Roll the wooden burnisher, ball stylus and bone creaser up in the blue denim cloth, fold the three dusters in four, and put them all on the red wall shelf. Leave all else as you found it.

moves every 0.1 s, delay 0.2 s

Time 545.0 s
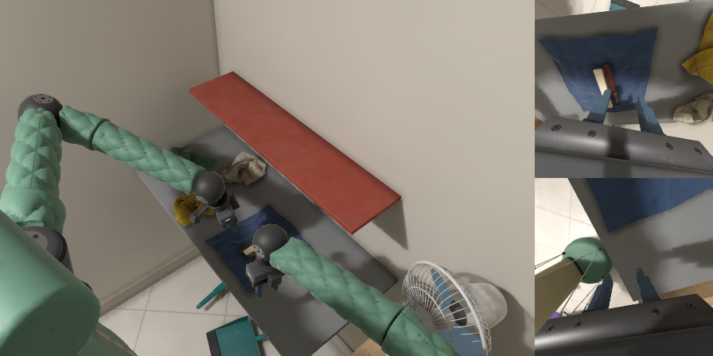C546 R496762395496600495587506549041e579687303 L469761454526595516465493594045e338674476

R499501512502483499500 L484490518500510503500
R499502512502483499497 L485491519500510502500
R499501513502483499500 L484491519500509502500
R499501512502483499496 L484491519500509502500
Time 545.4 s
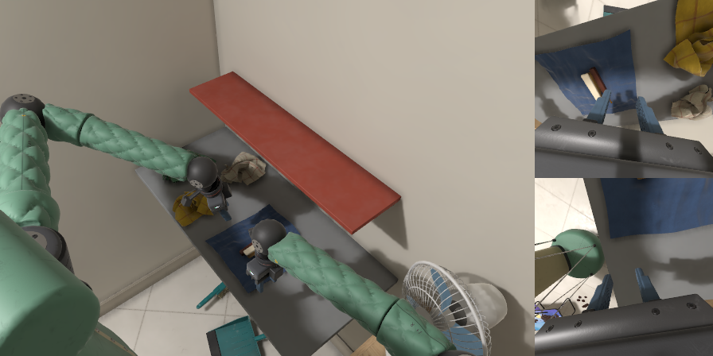C546 R496764400498600496572504569041e577686307 L463758462524596512479493598045e329671472

R499501512502483499500 L485491519500509502500
R499502513502483500500 L486491518500510502500
R498502515501483500500e492499515 L487492517500510502500
R496503519501483500500e489499520 L488494517499510501500
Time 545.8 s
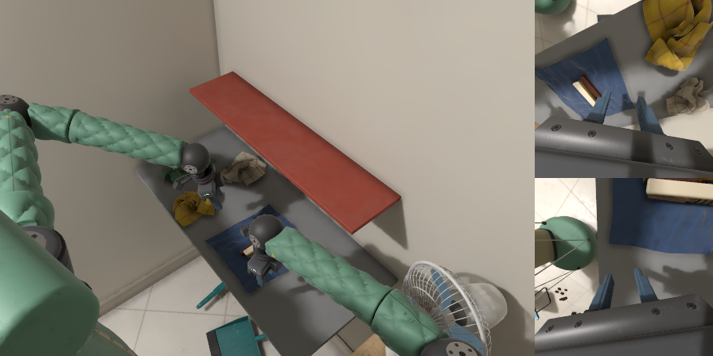C546 R495765406500600498553502585037e575685312 L456755471523597508493493599045e321670468

R493503524501483499500e486499525 L491496515499509500500
R491506529501483499500 L492497515499509500500
R489505532501483500500 L493496514499510500500
R488506533500484500500 L493497514499510499500
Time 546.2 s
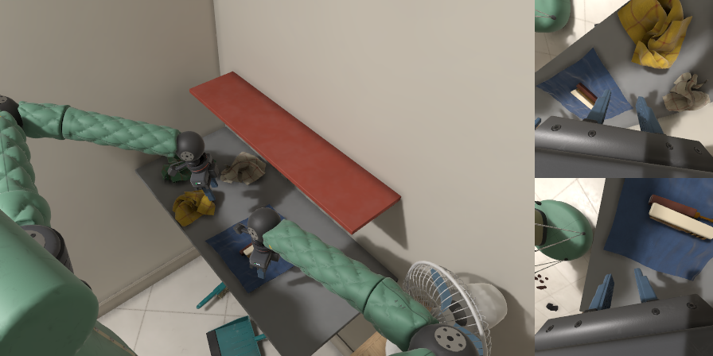C546 R494767414500600500530500595037e572684319 L451753478523597504507494600045e317668466

R488505534500483500500 L493497514499510499500
R488505533501483500497 L493496514500509499500
R489505534501483500500 L493496514500509500500
R489505533501484500500 L493496514499509500500
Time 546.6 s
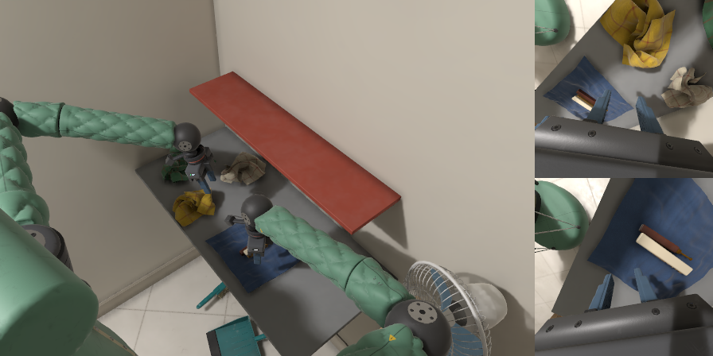C546 R489770429500600499506501600037e563685331 L448753485524597499521496598045e314667464

R489505533501484500500 L493497514499510499500
R488505533500483500500 L493497514499510499500
R488505534500483500500 L493497513499510499500
R488505534501483500500 L493496513499509499500
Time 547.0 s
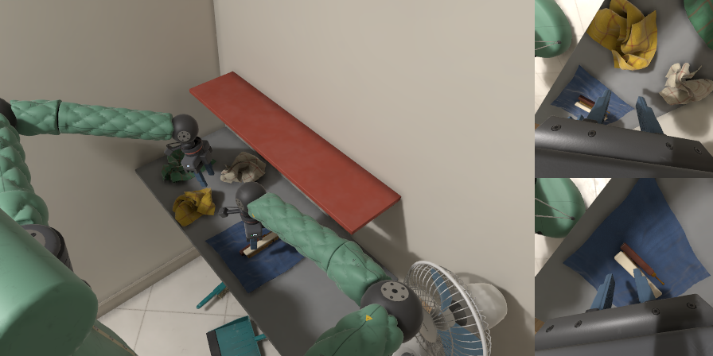C546 R484773443500600500482500598034e554687341 L445752491524597494535497594045e313667463

R488506534501483500500 L493496514500509500500
R488505533501483500500 L493496514500509500500
R490504530501485499500 L494497512499509499500
R491504527501487499500 L494497511499508499500
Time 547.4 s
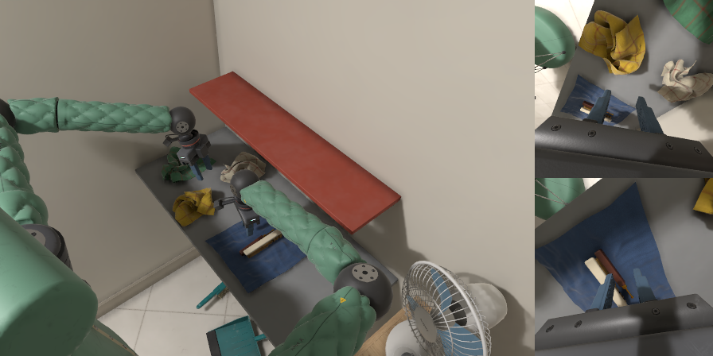C546 R479776458500600499458500591034e542689352 L442751498524597490547498588045e313667463

R493502519501491500500 L496497507500506500500
R496500509501495500500 L498497503500503500500
R499499503
R499498500500499500500
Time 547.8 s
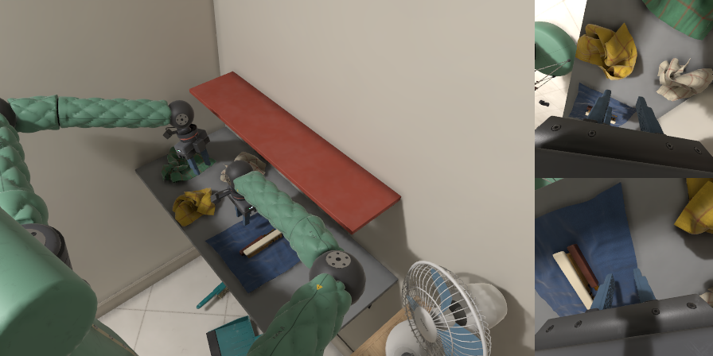C546 R475778470500600500442500581034e532691360 L440751503523596486557499582045e313667463

hold
hold
R500499498
hold
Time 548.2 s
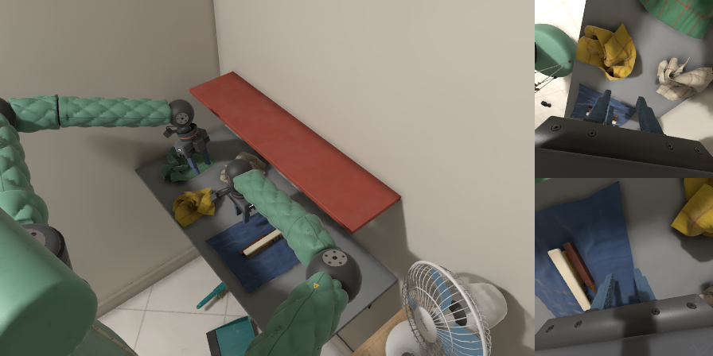C546 R475778471500600500440500580034e530691361 L440751503523596485558499582045e313667463

hold
R501498497
hold
hold
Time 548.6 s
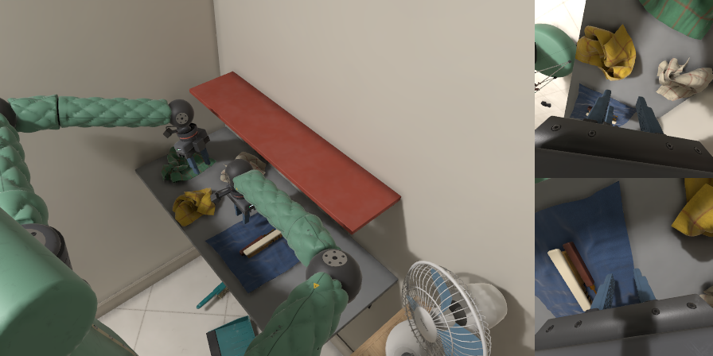C546 R475778471500600500440500580034e531691361 L439751503523596485558499582045e313667463

R499498498
hold
R500499498
R500501499
R500505499
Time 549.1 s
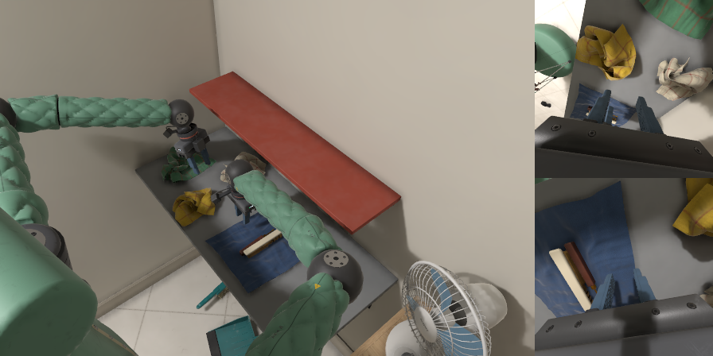C546 R475778470500600500440500580034e531691360 L440751503523596485558499582045e313667463

R499511500
R499515500
R499518501
R500516500
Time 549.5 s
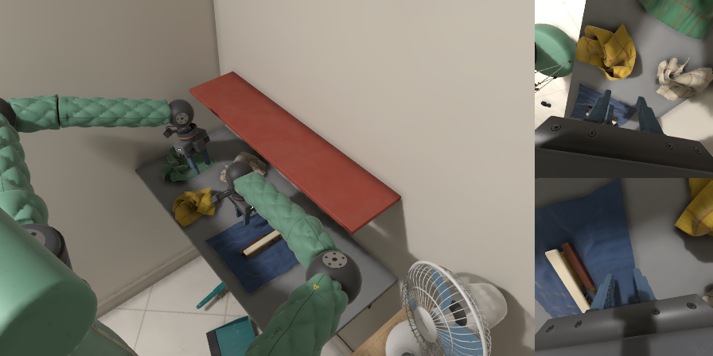C546 R475781471500600500440500580034e530692360 L440751503523596485558499582045e313667463

R500511499501500500500
R500505499
hold
hold
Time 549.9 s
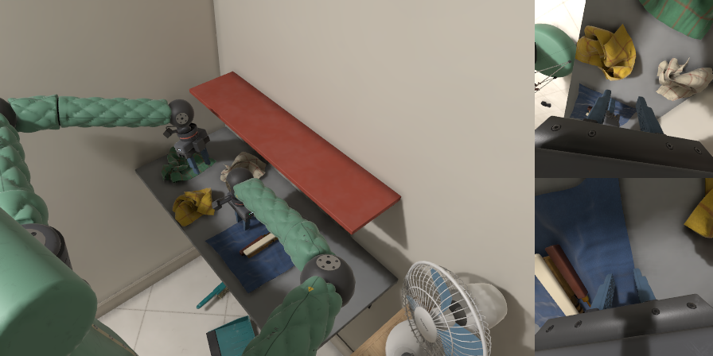C546 R475788471500600500440500580034e528696361 L440751503523596485558499582045e313667463

R500498499
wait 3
R499497499
hold
hold
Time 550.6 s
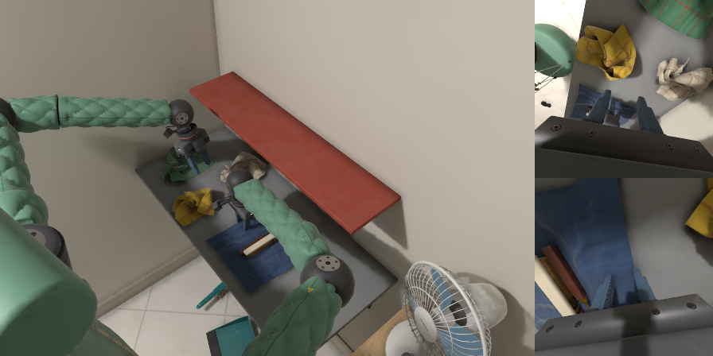C546 R475789471500600500440500580034e528697361 L440751503523596485558499582045e313667463

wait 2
R500500499
R500502499
R500503498
R499502498
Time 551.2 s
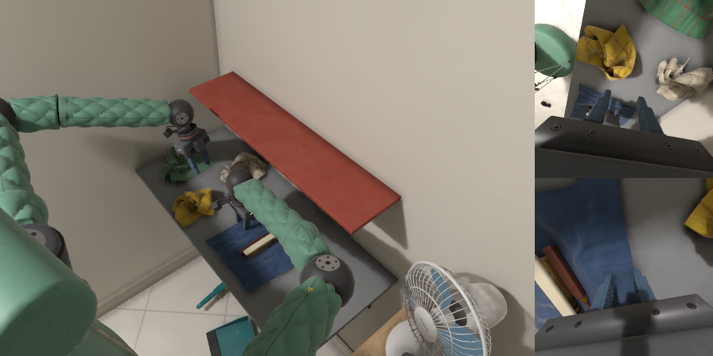C546 R475789472500600500440500580034e528697361 L440751503523596485558499582045e313667463

R499502498
R499502499
R500498498
hold
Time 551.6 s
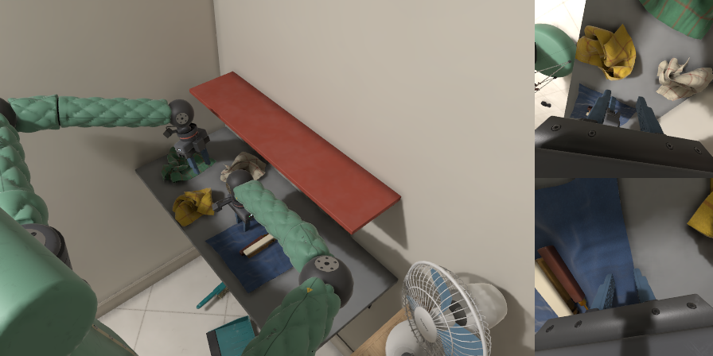C546 R475790472500600500440500580034e527698361 L440751503523596485558499582045e313667463

hold
hold
hold
hold
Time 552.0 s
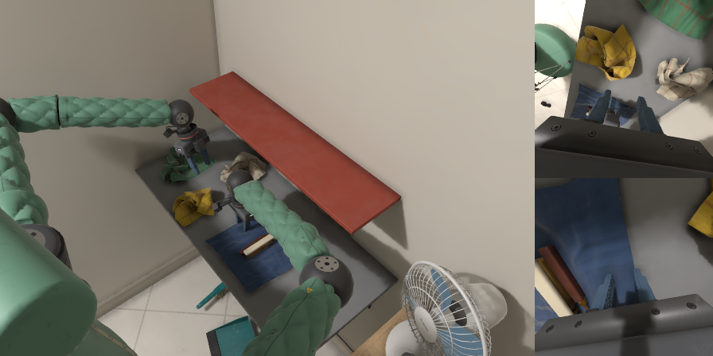C546 R475790471500600500440500580034e527698361 L440751503523596485558499582045e313667464

hold
R499500499
hold
R500501499
R500502499500500500494
hold
R500501499
hold
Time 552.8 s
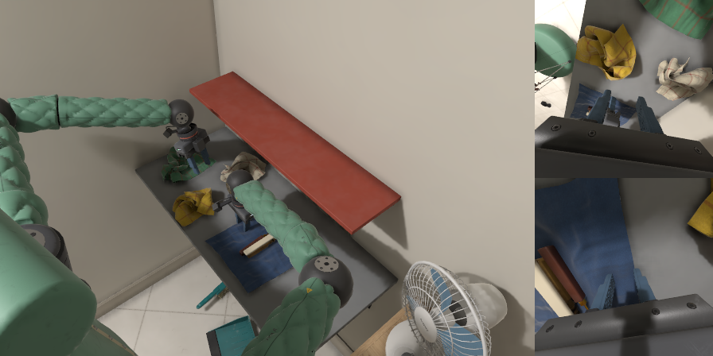C546 R475790472500600500440500580034e527698361 L440751503523596485558498582045e313667464

R500501498500500500497
hold
R500501498500500500494
hold
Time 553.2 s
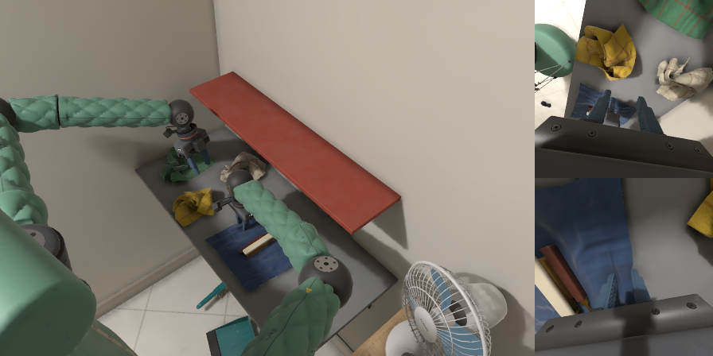C546 R475790472500600500440500580026e527698361 L440751503523596485558499582045e313667464

hold
hold
R500501498500500499496
hold
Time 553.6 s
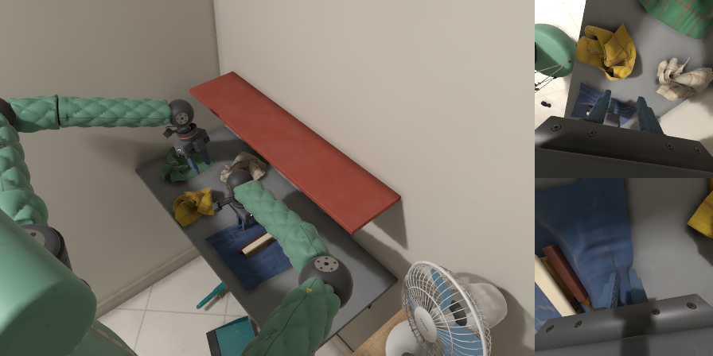C546 R475790472500600500440500580020e527698361 L440751503523596485558499582045e313667464

hold
hold
R500500498500500500496
R500501498
hold
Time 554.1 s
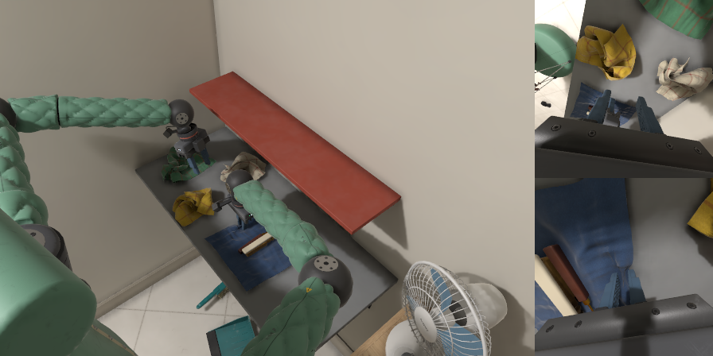C546 R475790472500600500440500580016e527698361 L440751503523596485558499582045e313667464

hold
R500501498500500500496
hold
hold
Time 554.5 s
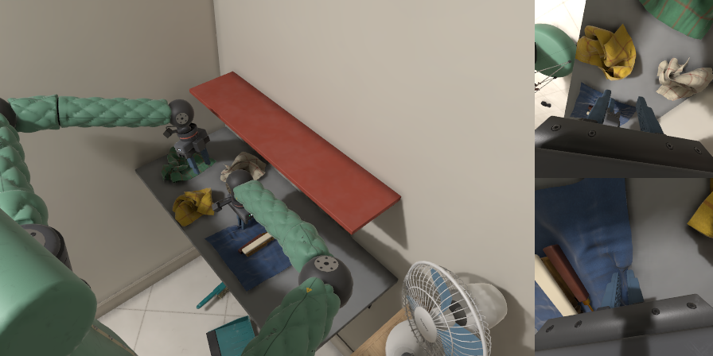C546 R475790472500600501440500580013e527698361 L440751503523596485558498582045e313667464

hold
R500501498500500500497
hold
hold
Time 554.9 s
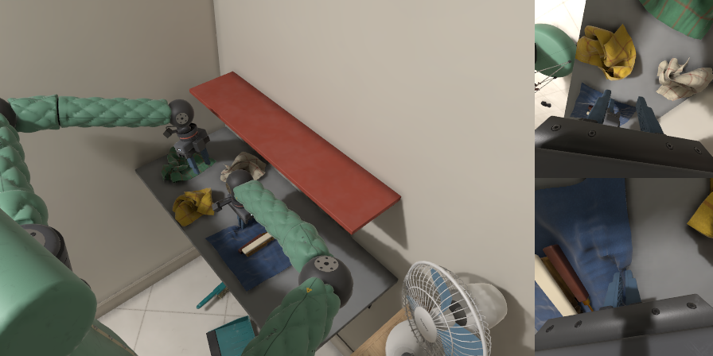C546 R475790472500600501440500580007e527698361 L440751503523596485558499582045e313667464

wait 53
R500499498
R501497497501500500500
R502492496502499501500
R503486495503498503500
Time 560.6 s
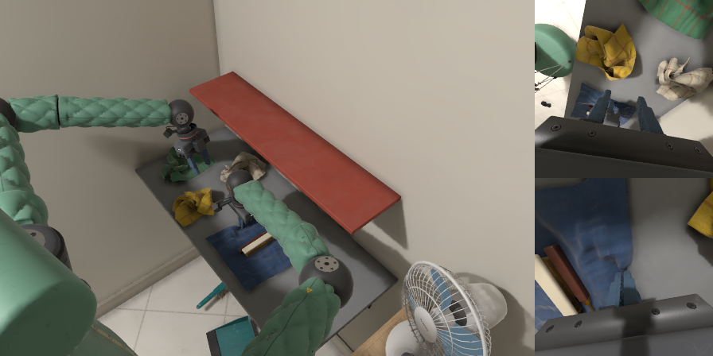C546 R475790471500600501440499580003e527698361 L440751503523596485558499582045e313667464

R505482494504498504500
R505482492506498504500
R506483490507499505500
R506484490508499506500
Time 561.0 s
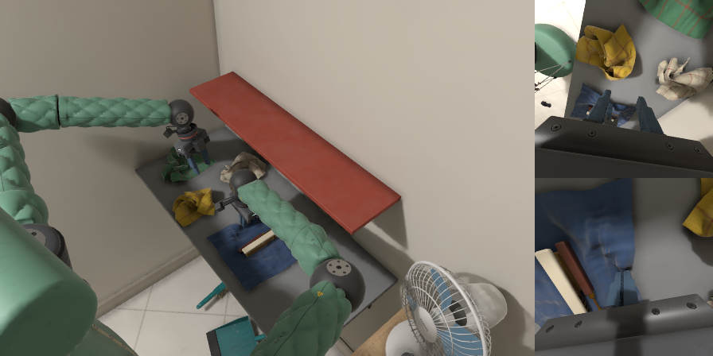C546 R476785470496600505438493578003e533696358 L440751503523596485558499582045e313667463

R507485490509500507500
R507487489509500507500
R508489487509500508500
R509490487510500508500
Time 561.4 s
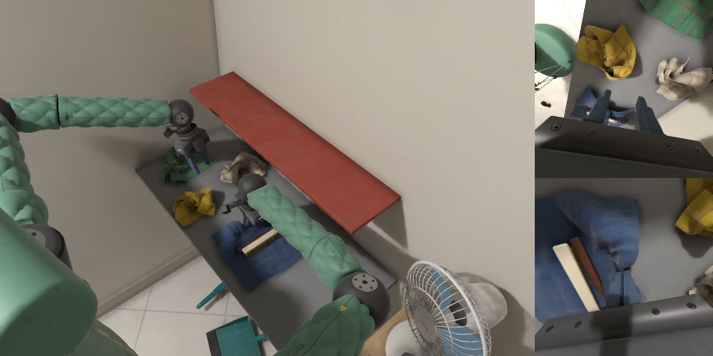C546 R479779466487598517439479576003e544695349 L440751503523596485558499582045e313667463

R509492487510500508500
R509492487510500508500
R509495487510500508500
R509498486510500508500
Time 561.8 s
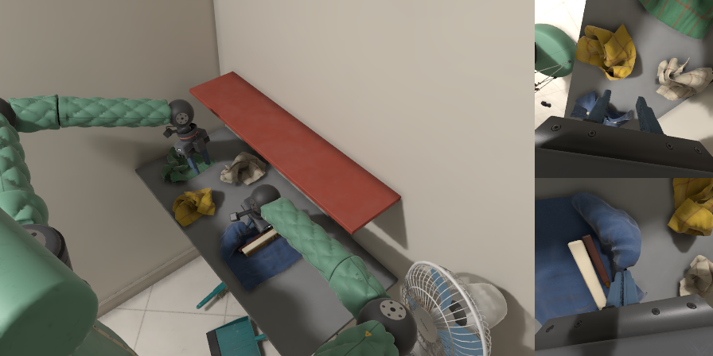C546 R483776461476592530442462572003e555699337 L440751503523596485558498582045e313667463

R508499487510500508500
R509500488510500508500
R509502488510500508500
R507503488510500508500
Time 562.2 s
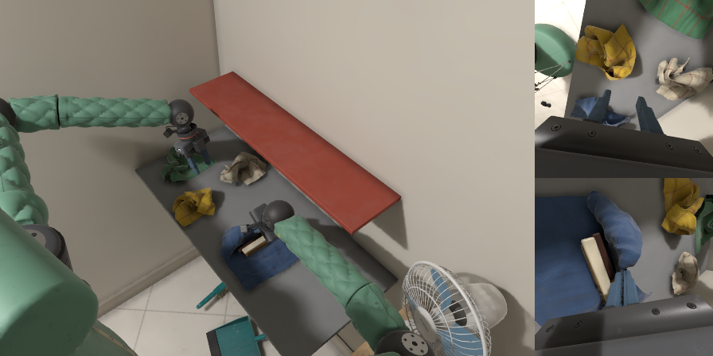C546 R487775456466584543448445565003e563706323 L440751503523596485558498582045e313667463

R507505489511500508500
R506506490510500508500
R506505491510500507500
R505504492509500506500
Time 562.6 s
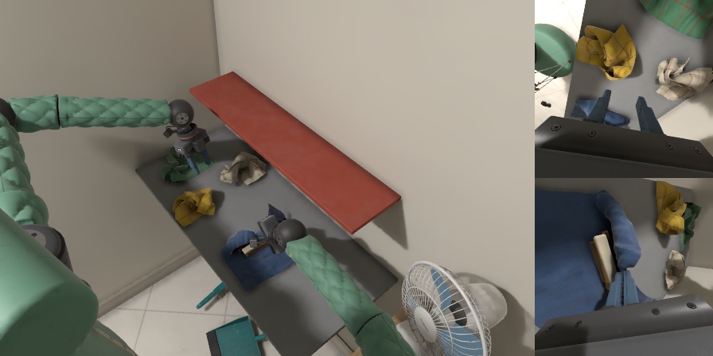C546 R490777452457572554455431556003e567715310 L440751503523596485558498582045e313667463

R503503494506500505500
R501501496503500503500
hold
R500499499501500500500
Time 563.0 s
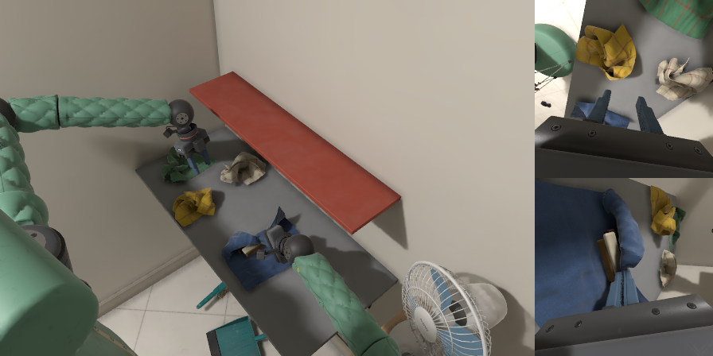C546 R492780450451563561461422549003e567724301 L440751503523596485558498582045e313667463

hold
hold
R500498498
hold
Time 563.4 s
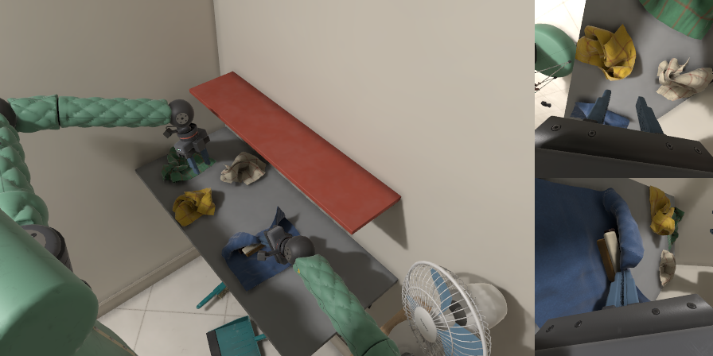C546 R492780450451562561461421548003e567725300 L440751503523596485558499582045e313667463

hold
hold
hold
hold
hold
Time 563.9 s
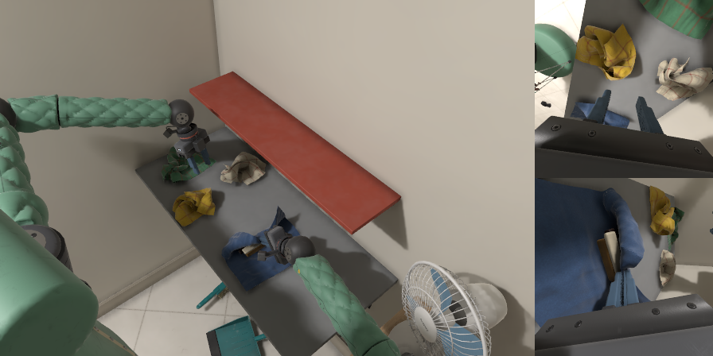C546 R493780450451562561461421548003e567725300 L440751503523596485558499582045e313667463

hold
hold
hold
hold
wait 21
